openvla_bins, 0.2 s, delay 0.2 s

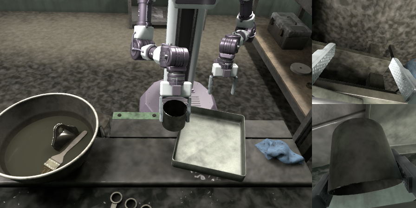R 69 56 902, -3 99 15, 100 2 2, 87. L 323 -62 1202, -2 88 48, 100 1 3, 104. Camera 1348, 3 -73 -69

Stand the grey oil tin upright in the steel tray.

163 135 125 128 125 125 194 128 128 128 128 128 128 255
